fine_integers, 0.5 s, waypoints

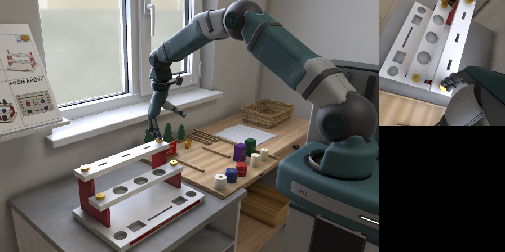R -12 -590 1028, -56 22 -80, 74 -31 -60, 96, tips 15 -12 123, 24 105 124, 6 104 125. Base. Camera 763 197 1439, -70 -63 -35, -68 73 3
-1191,-59015,102833,-21359,-14311,4886,9600,1482,-1186,12304,2418,10459,12441,606,10424,12504,0,0,0

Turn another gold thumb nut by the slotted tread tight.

2420,-56235,102189,-24992,-242,75,9600,1477,-1216,12351,2384,10700,12364,736,10980,12509,-2,0,-1
